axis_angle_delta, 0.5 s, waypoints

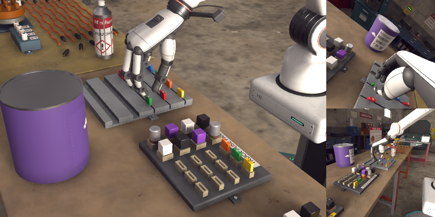R 576 -58 51, 6 0 -100, 100 -4 6, 16, tips 22 48 177, 34 85 178, 9 85 178, -14 57 94, -31 55 85. Base. Camera 1001 733 532, -43 -74 -52, -87 50 2

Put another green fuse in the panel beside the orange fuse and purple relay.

position: 0.0 0.0 -0.9; rotation: -0.99 -0.06 -0.13 0.3; gripper: 1.5; thumb: 0.0 0.0 0.0; index: 0.0 0.0 0.0; middle: 0.0 0.0 0.0; ring: 0.0 0.0 0.0; little: 0.0 0.0 0.0
base: 0.0 0.0 0.0
